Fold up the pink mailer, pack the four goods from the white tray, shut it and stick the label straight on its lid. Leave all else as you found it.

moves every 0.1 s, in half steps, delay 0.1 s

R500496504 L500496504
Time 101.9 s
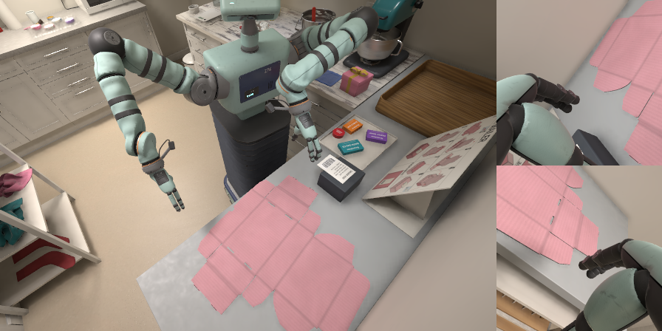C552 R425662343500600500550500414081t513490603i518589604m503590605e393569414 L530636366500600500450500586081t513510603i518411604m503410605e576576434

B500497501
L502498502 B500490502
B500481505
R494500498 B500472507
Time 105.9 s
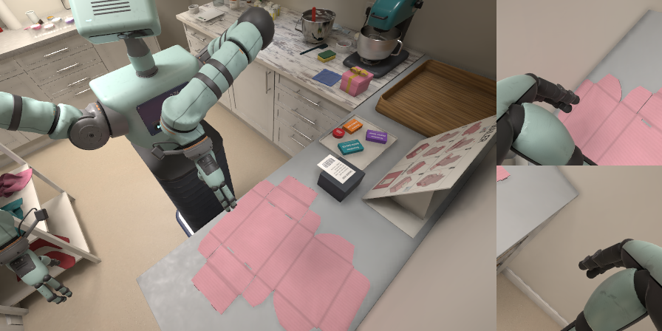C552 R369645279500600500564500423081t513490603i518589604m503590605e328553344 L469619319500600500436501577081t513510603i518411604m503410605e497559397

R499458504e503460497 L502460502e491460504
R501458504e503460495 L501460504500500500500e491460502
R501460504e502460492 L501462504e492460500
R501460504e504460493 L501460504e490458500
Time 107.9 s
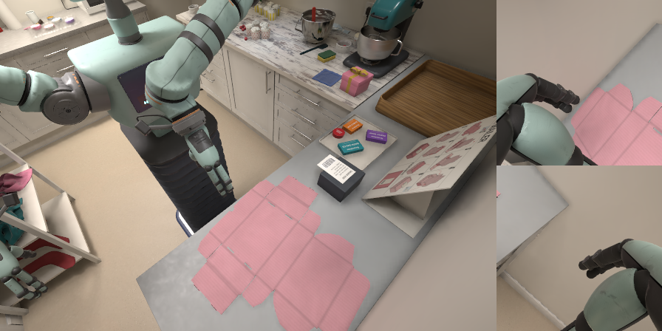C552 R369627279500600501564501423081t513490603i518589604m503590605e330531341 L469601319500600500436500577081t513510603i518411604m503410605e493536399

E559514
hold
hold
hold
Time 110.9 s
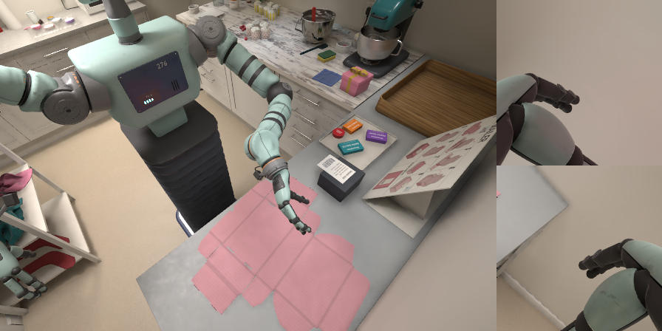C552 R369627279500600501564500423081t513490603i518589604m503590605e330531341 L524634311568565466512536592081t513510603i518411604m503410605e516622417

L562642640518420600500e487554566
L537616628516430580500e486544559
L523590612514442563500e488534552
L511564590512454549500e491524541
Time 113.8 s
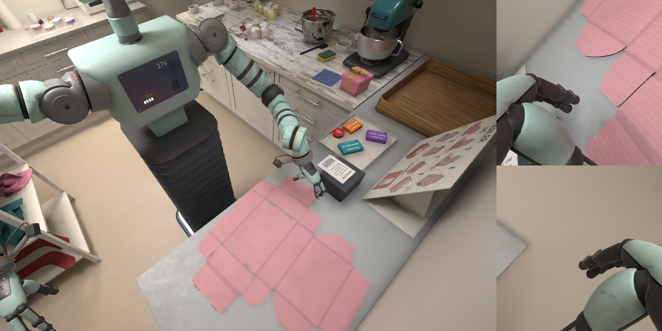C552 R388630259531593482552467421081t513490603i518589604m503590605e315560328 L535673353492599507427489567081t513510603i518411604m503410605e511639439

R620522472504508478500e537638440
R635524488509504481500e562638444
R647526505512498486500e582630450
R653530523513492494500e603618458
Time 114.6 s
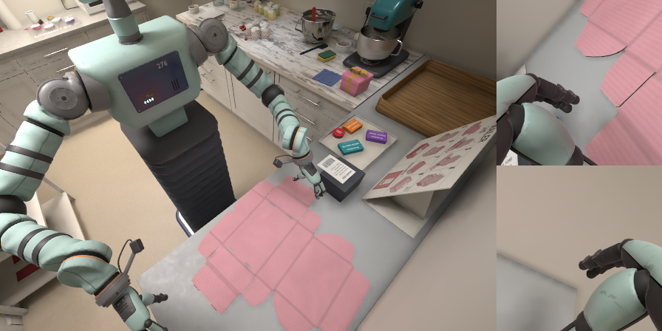C552 R446643258544589496549472417081t513490603i518589604m503590605e347612308 L535673353492599507427489567081t513510603i518411604m503410605e511639439

R555584531502486544500e606564522
R547578543504484543500e598552528
R541566552504482537500e586540530
R534554553507480531500e572528529
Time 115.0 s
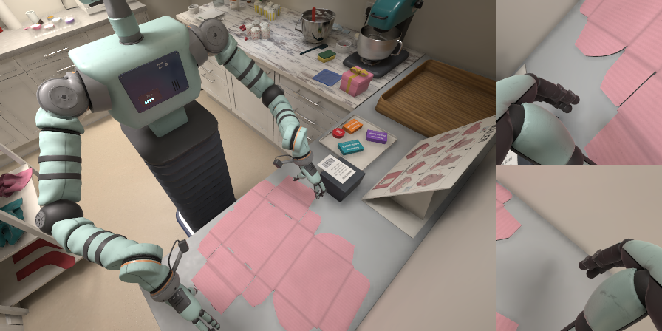C552 R459662265515599502563492423081t513490603i518589604m503590605e370627312 L535673353492599507427489567081t513510603i518411604m503410605e511639439

R526540547507482526500e560520524
R518526538503488519500e543514518
R510514526502492511500e526506511
R502504511e512502505
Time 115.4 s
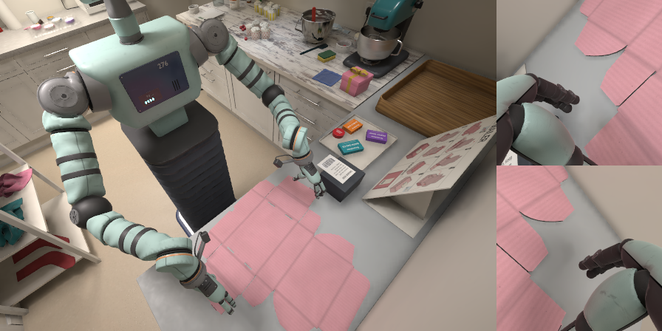C552 R465672275494600506573509432081t513490603i518589604m503590605e382632318 L536673354492599507427489567081t513510603i518411604m503410605e511639439

hold
hold
R499496501
hold
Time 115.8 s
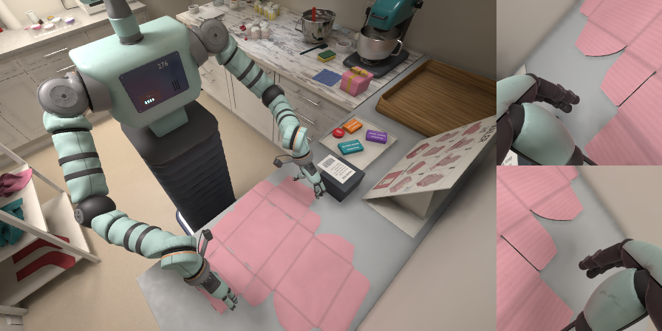C552 R465673276492599507573511433081t513490603i518589604m503590605e384632318 L535673353492599507427489567081t513510603i518411604m503410605e512639439

hold
hold
R497494503
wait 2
R497520503 L497520503
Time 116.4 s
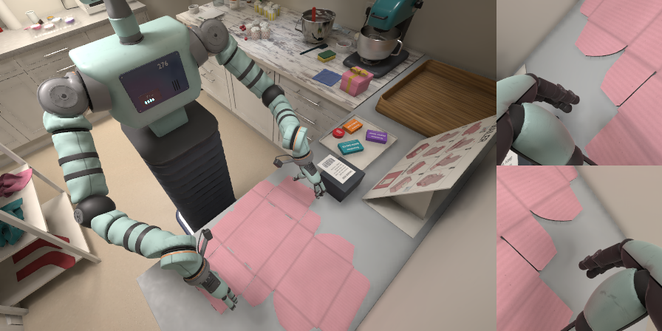C552 R465673276492599507573511433081t513490603i518589604m503590605e383632318 L535673353492599507427489567081t513510603i518411604m503410605e512639439

R497544503 L498544504
R498554504 L497556506
R497554506 L496556504
R496542504 L496542504
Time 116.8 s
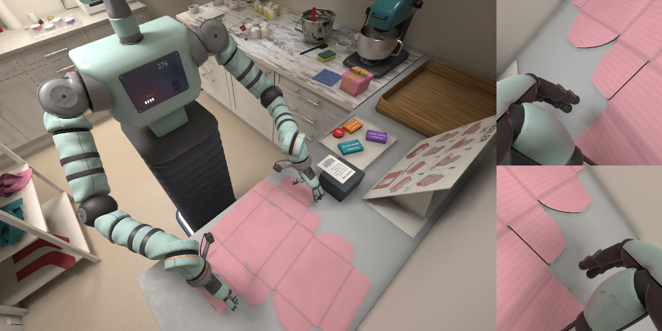C552 R465681276492599507573511433081t513490603i518589604m503590605e384635320 L535681354492599507427489567081t513510603i518411604m503410605e510641440

R494526505 L497524506
R487510515 L492510510
R477500526500502500500 L485500516500502500500
R464500538500506500500 L476500527500506500500
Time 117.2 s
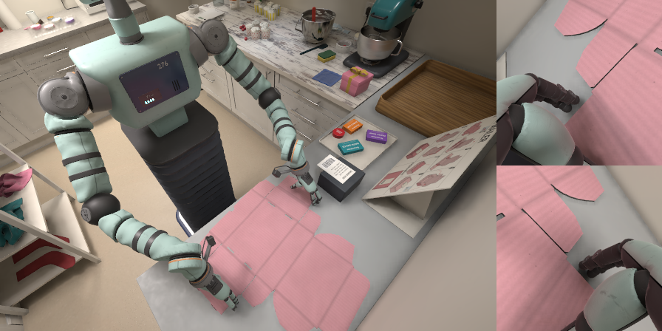C552 R464688278492599507573510433081t513490603i518589604m503591605e383637322 L535688355492599507427490567081t513510603i518411604m503409605e508643441

R455498549500508500500 L471500534500508500500
R449498554501508501500m500498501 L470498535501508501500m500503501
R450498556501506501500m500498501 L467498535501506501500
R451498553501506501500 L468498537501506501500e498502537
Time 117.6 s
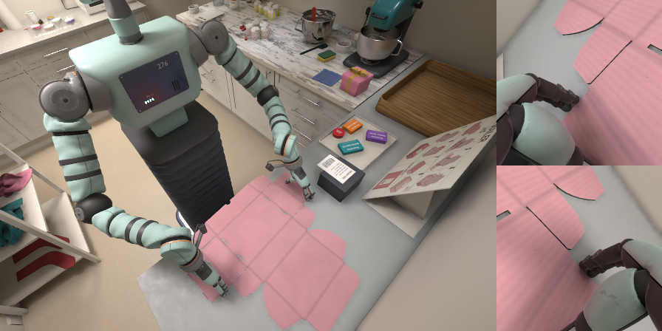C552 R455688287493600507570510429081t513490603i518590604m503591605e372643326 L529688361493600507430490571081t513510603i518410604m503409605e507645449

R451500553501508501500m500498500 L470500535501508501500
R450500556501508501500 L470500535501508501500
R452500554501506501500 L470498532501506501500
R462498542501506501500m500498500 L476498527501504501500m500503500
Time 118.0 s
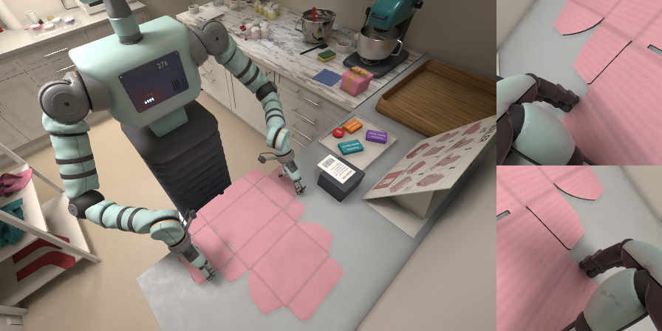C552 R445688299494600507566509426081t513490603i518590604m503590605e360648333 L523688369494600508434490574081t513510603i518410604m503409605e506645457

R473498527 L483500520501504501500
R487498515
L497498503m500502501
R499498501m500500501 Lm500502501
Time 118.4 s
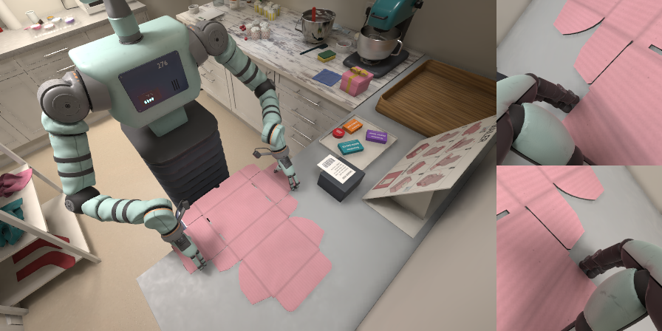C552 R439688305494600507564510424081t513490603i518589604m503589605e355650338 L519688373494599508436490576081t513510603i518411604m503411605e505646461

hold
R500496500t500502501i500497501m500496501 L499496501
R505478493503502497500t500508501i500492501m500491500 L497474494500502500500
R514460482505502493500t500512501i500489501m500489500 L491454487497504500500
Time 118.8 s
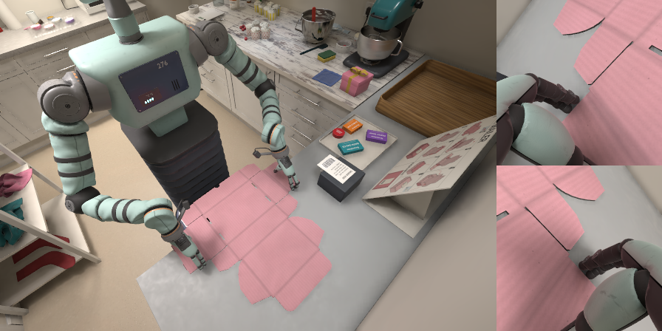C552 R439688305494599508564510424081t513490604i518587605m503587606e355650338 L519687373494599508436489576081t513510603i518411604m503412606e505646461

R521468470506504483500t500511501i500488500m500489500 L456466475496510498500m500499500
R527488462511506474500t500509501i500489500m500489500 L420488465494518497500
R530496459514508468500t500505499i500490500m500490500 L404498463493522495500m500498500
R529500460513508467500t500503498i500495500m500495499 L401500462490524495500
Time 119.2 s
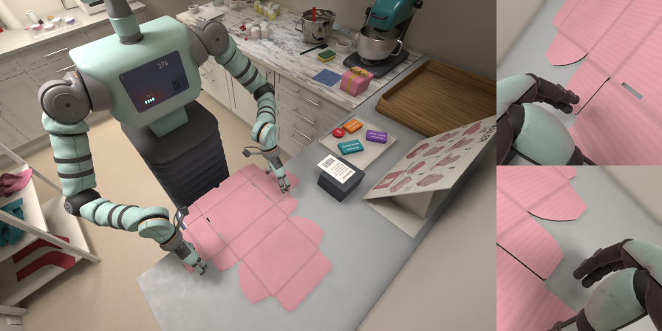C552 R445683298509599515562506422056t513504606i518572605m503573606e357649335 L507682366496600505444493583081t513510603i518411604m503411606e503647457

R529502460512508468500t500506499i500497500m500497500 L401502462490524495500e475516469
R532502461512508468500t500502500i500496500m500497500 L406504464493522495500
R533502459513508467500t501515499i500488498m500493499 L421502469494518497500
R532504461513508467500t500503500i500500499m500499500 L440500476494514500500
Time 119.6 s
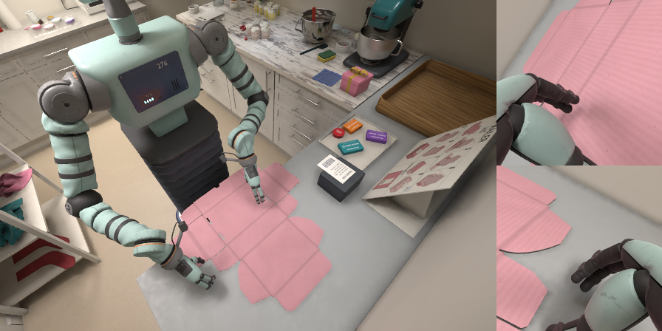C552 R453683289533591524558500419046t513508605i518566605m503567605e359648333 L486683358501600500459500591081t513510603i518411604m503410606e497651451

R532504461513508467500i500504500m500502500 L467500487497508500500
R530502462512508468500i500506501
R530502462512508468500
R533504462513508467500 L501496504499500501500
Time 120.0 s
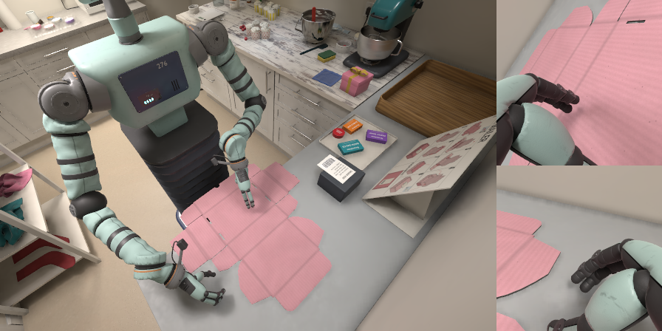C552 R461684280555578530553495415043t513512605i518567605m503567605e364647331 L480684355501600498463502593081t513510603i518411604m503410606e494653447

R533504462513510467500
R530504462510510469500 L500498503
R524504467510508475500
R520502477508506479500
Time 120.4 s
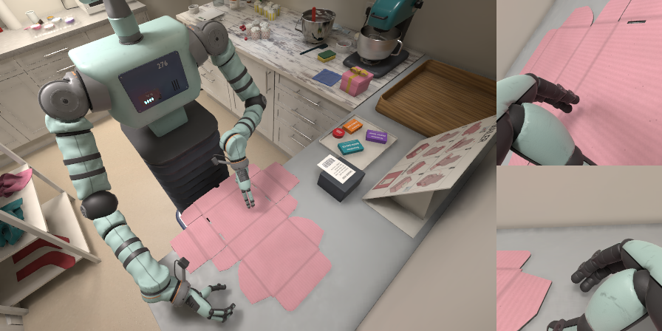C552 R468685271574559533546492412044t513511605i518567605m503568605e375645329 L481684355501600498463502593081t513510603i518411604m503410606e494653448

R513500491
hold
hold
R497496503500500500500
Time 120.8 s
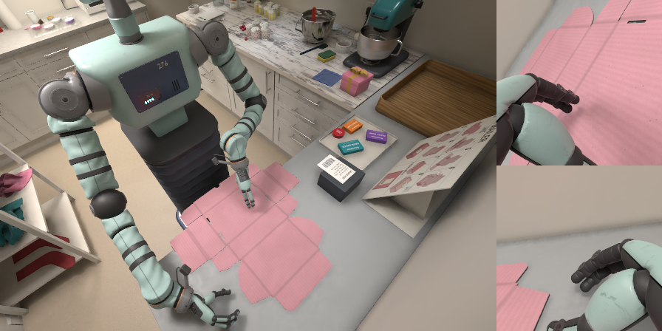C552 R471686269578553533544491411044t513511605i518567605m503568605e382644329 L481684355501600498463502593081t513510603i518411604m503410606e494653448

hold
R500498503 L499500501
R505502506 L499512501
R508508509 L499524501499500499500
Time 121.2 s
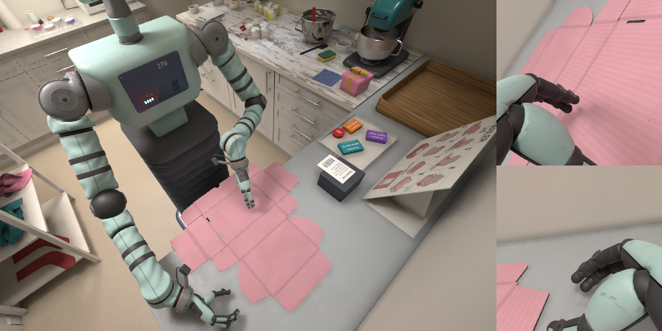C552 R471686269578553533544491411044t513511605i518567605m503568605e382644329 L480684355501600498463502593081t513510603i518411604m503410606e494653448

R508510512 L500524503495500494500
R508508512 L498516504488500489500
R505504509 L495506507480500483500
R503500506 L494498508477500480500
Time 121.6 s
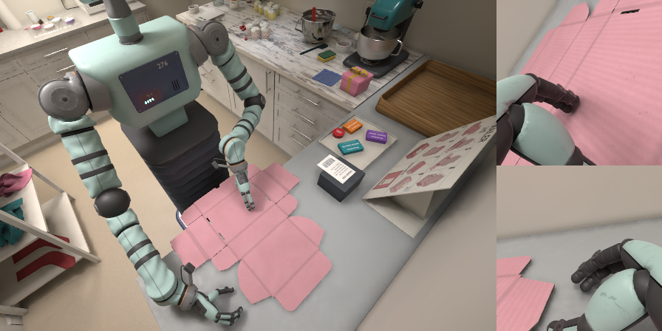C552 R473688271578553533544491411044t513511605i518567605m503568605e385644330 L480689355507599491464510593081t513511603i518411604m503410606e493654450

R509496510 L495500507484500488500
R522496515 L498502504493500495500m500500499
R534498523 Lm500501499
R541498530
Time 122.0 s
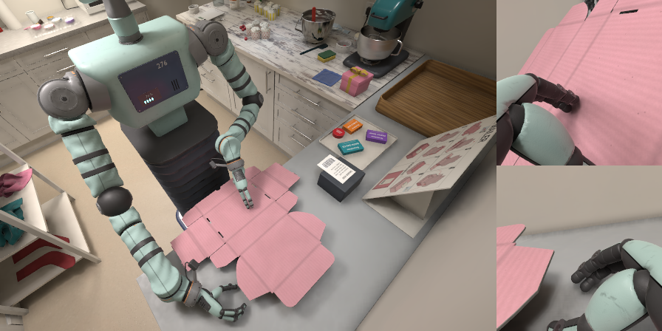C552 R476689273578553533544491411044t513511605i518567605m504568605e386644331 L480688355514597482465522591081t512511603i518411604m503410605e491655455

R545496535
R545494538 Lt502499500
R538492536 Lm500501501
R527492530 L501502501501500501500
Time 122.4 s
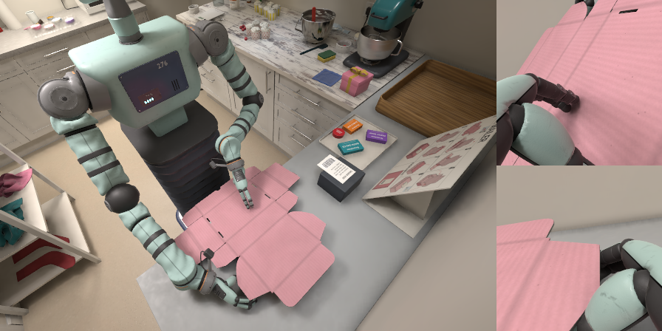C552 R486688281578553533544491411044t513511605i518567605m504568605e391644334 L480688355514597482465522591081t512511603i518411604m503410604e491655455

R516494518 L501504499510500508500
L503508497519500515500m501502501e514492474
R501496501 L503508497522500518500m502502501
L503510497520500517500
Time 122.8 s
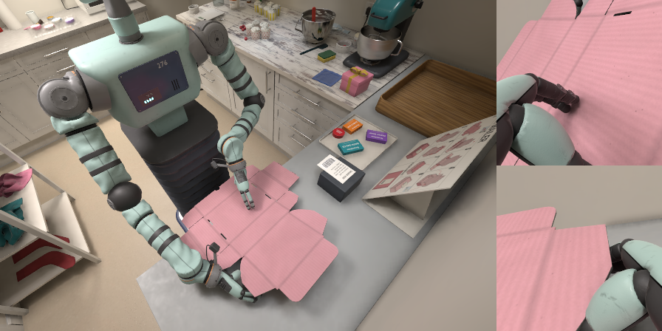C552 R489688284578553533544491411044t512511605i518567605m504568605e392645335 L480689355507599491464511593081t513510603i518411604m502409605e493654452

Rt501499500 L503508497523500520500
L501504499526500523500m503503501
Rt502499500 L500506500519502515500t499500500
L499510501m503504502
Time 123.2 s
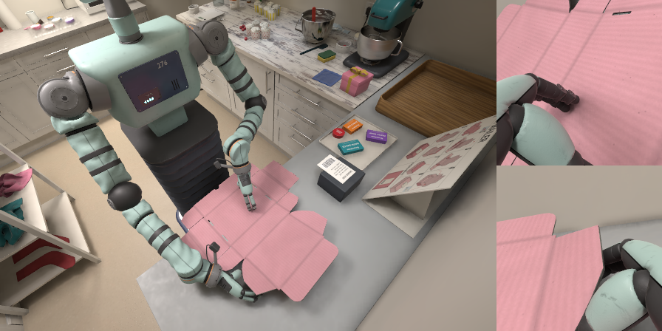C552 R489688284578553533544491411044t511511605i518567605m504568605e392645336 L481688355494600505463493593081t514510603i518411604m502409604e494653446

Lt499501500m503504503
Lm503504503
Rt503499500 Lm504504503
Lm504504503
R501496501500500500500 Lm504504503
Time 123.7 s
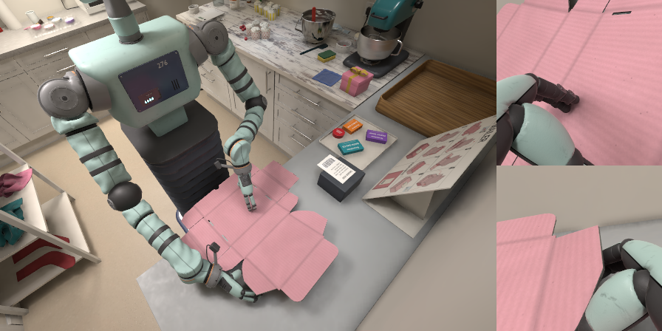C552 R489688284578553533544491411044t512511604i518567605m504568605e392645335 L481688354495600505463493593081t513511603i518411604m502410604e495652445

R512482505500494500500 L496514504508502506500m504504503
R522462512500486500500t502500500
R506438524501478499500e470494473
R484426539504472499500
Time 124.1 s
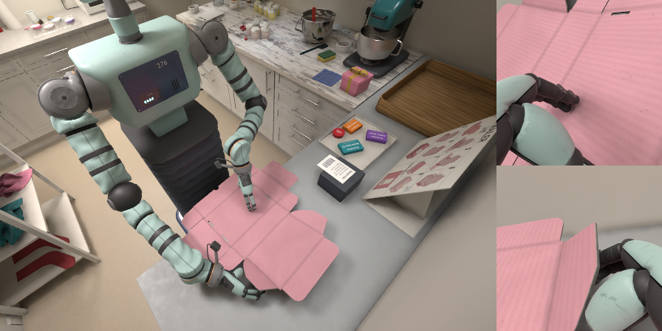C552 R491684285577552537549490413045t511511604i518567605m504568605e393644334 L481688354494600505463493593081t513511603i518411604m503409605e495652445

R463448555504468499500t505500500 Lm504506503
R451478566506466497500
R441506572504474499500t505497500
R437522570501486499500t504496500 Lm505506502
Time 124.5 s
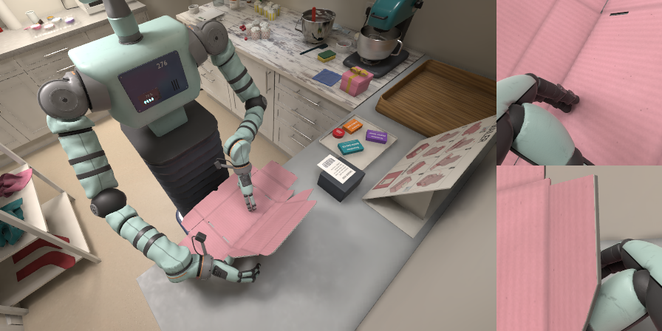C552 R484674297567550555567491426041t513514604i518567605m504568605e380646331 L481688354495600505463493593081t513511603i518411604m503410605e495652445

R448520555501492499500t502495500
R461518541
R482512522t495494500
R499506501t494495500
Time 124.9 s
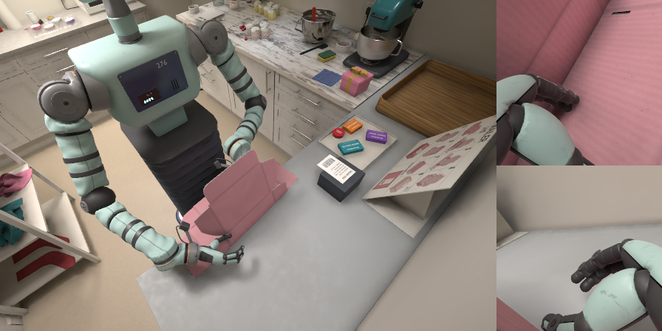C552 R472677309563549560572492432043t519512604i518567605m504568605e367651337 L481688355495600505463493593081t513511603i518411604m504409605e495652445

R511508476t493496500
R516514456t493498500 Lm503507502
R509522435500502500500t494499500 L496514501
R494526422 Lm503507502
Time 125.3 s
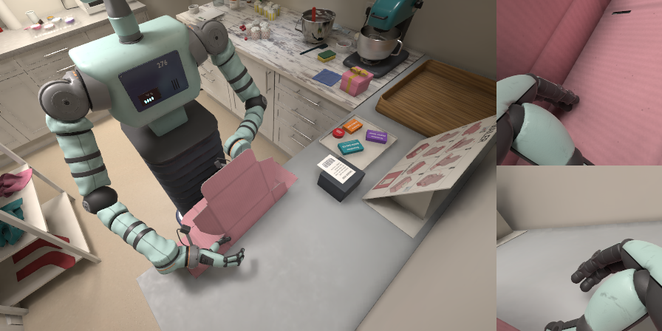C552 R474679305563549561573492432046t513509604i518567605m504568605e371650336 L481688355494600505463493593081t513511603i518411604m504409605e495652445

R470518422499502501500 Lm502507502
R451508431494504503500t499501500
R446502452487510509500t500501501
R453498475481514515500t502502500
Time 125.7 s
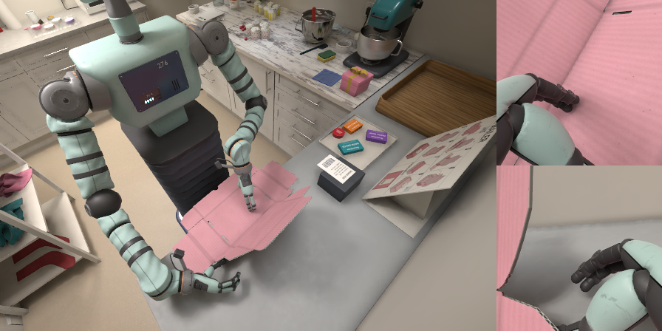C552 R468683289563550559572491431046t510509604i518567605m504568605e376645330 L481688354494600505463493593081t513511603i518411604m504411605e495652445

R465496488481512515500t503502500
R475496493485508511500
R486496496491504505500
hold
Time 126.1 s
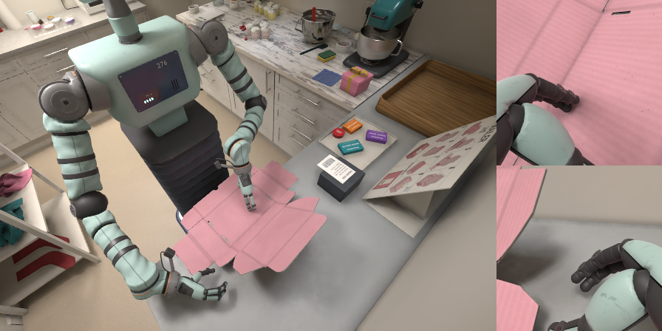C552 R460684285562564546567489426044t512511604i518567605m504568605e365646330 L481688354494600505463493593081t513511603i518411604m503410605e495652445

hold
hold
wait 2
R501500499 Lm503507503
hold
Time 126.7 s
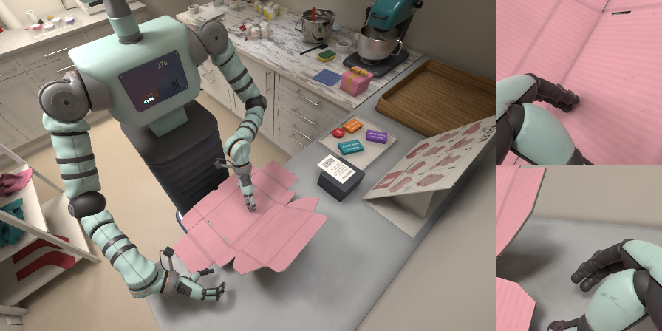C552 R459684284562565545566488426044t512511604i518567605m504568605e364646330 L481688354494600505463493593081t513511603i518411604m504410605e495652445

hold
hold
R491498511498502510500
R480500523496504522500
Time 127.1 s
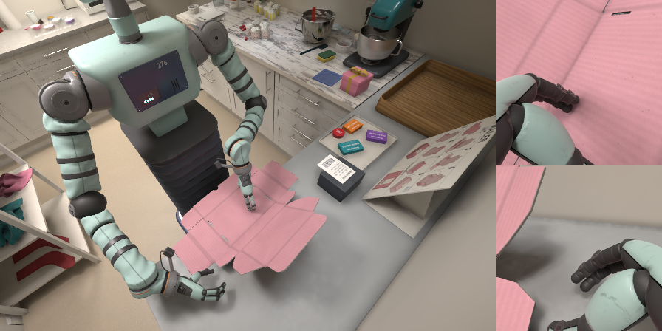C552 R459684284561565545566489426044t512511604i518567605m504568605e365646330 L481688354494600505463493593081t513511603i518411604m504410605e495652445

R476500533494506529500
R474500537493506534500 Lm502506502
R471502537493506534500
R471506534494506532500
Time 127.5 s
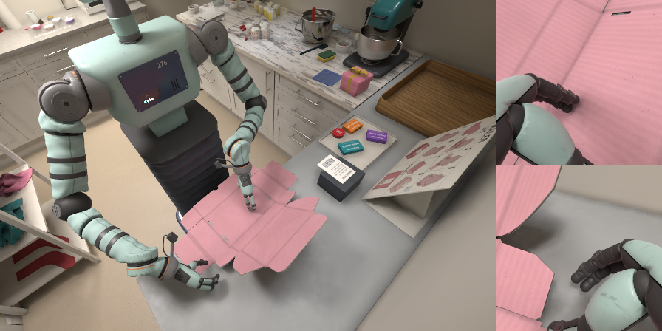C552 R453685292546580539564500423044t512511604i518567605m504568605e355644328 L481688354494600505463493593081t513511603i518411604m503410605e495652445

R479514527495504521500
R485522519498504510500
R481514520500506503500 L497514503507506505500
R473508527501510501500 L497514503507512505500m503507502
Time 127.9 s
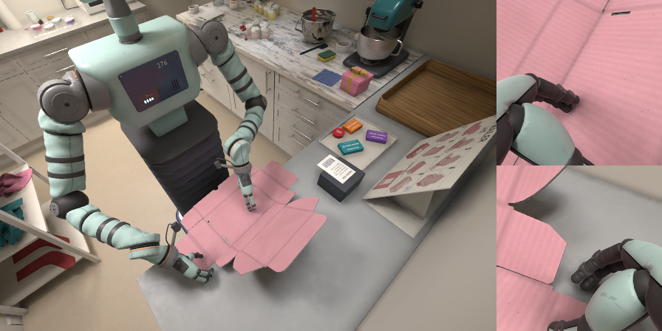C552 R448688297537587534561505421045t513511604i518567605m504569605e352644330 L481688354494600505464493593081t513511603i518411604m503410605e495652445

R472508528503512500500m499498501 L496514504508514506500
R476506524503510500500m498497501 L496514504508512506500
R496500504503506497500m498495501 L496514501507508505500
R518494484505504490500m498493500 L496514501
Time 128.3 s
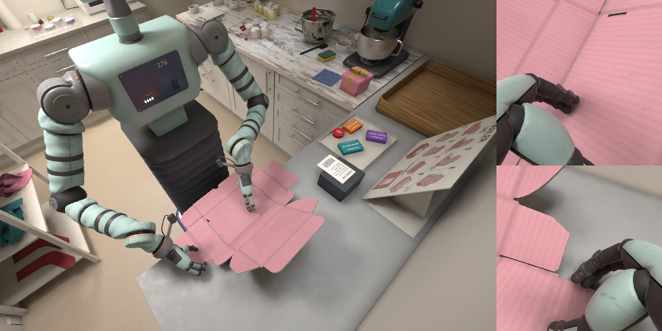C552 R443688302540586530554504416046t513511604i518567605m504572605e345647337 L481688355495600506471493595081t513511603i518411604m503412605e497651445

R528494477502504479500m499494500 Lm504504502
R529494482500506470500m500499500
R522496486501506472500m500501500 Lm505502502
R516498488501506477500m501502500
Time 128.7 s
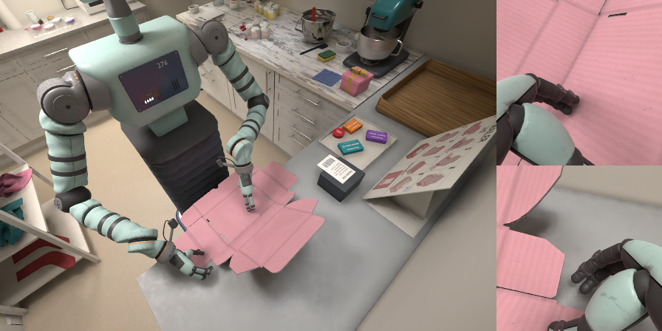C552 R449687298555578530551497414043t513511604i518567605m503566606e348648338 L481688354495600506471493596081t513511603i518411604m503413605e497651445

R510498493499504487500 Lm505501502
hold
Lm505501502
Lm505500502
R501500499501498499500
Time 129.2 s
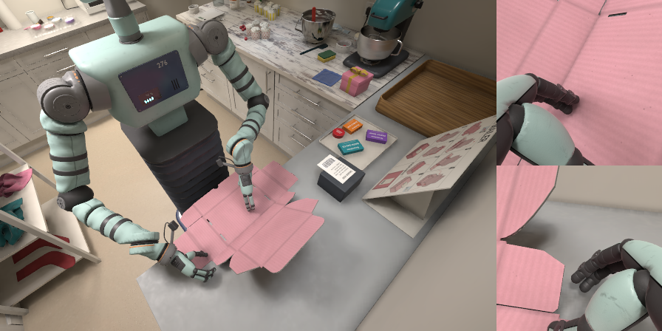C552 R452686297561573529549493413044t513511604i518567605m504567606e349649339 L481688355495600506471493596081t513511603i518411604m503412605e497651445

R514500501501494499500
R527498506500488500500 Lm505499502
R520488525496486498500
R506476548492486497500 Lm504499501
